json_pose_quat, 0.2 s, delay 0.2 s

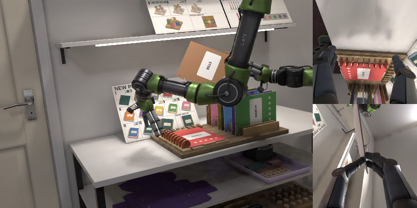R 376 71 1121, 36 85 38, -90 20 39, 0, tips 0 -6 144, 12 7 146, -12 7 146. L 494 445 893, -1 -21 -98, 100 -7 0, 126, tips 0 75 145, 12 -74 147, -12 -74 146. Base. Camera -796 1016 1295, 89 -41 -21, -43 -90 -8
{"right": {"position": [0.376, 0.071, 1.121], "rotation": [0.573, -0.201, 0.521, 0.600], "gripper": 0.000, "thumb": [0.000, -0.006, 0.144], "index": [0.012, 0.007, 0.146], "middle": [-0.012, 0.007, 0.146]}, "left": {"position": [0.494, 0.445, 0.893], "rotation": [0.073, 0.727, 0.679, -0.076], "gripper": 0.126, "thumb": [0.000, 0.075, 0.145], "index": [0.012, -0.074, 0.147], "middle": [-0.012, -0.074, 0.146]}, "base": [0.000, 0.000, 0.000]}

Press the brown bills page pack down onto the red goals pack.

{"right": {"position": [0.363, 0.133, 1.074], "rotation": [0.600, -0.029, 0.512, 0.615], "thumb": [0.000, 0.020, 0.127], "index": [0.012, -0.018, 0.133], "middle": [-0.012, -0.016, 0.133]}, "left": {"thumb": [0.000, 0.075, 0.146]}}
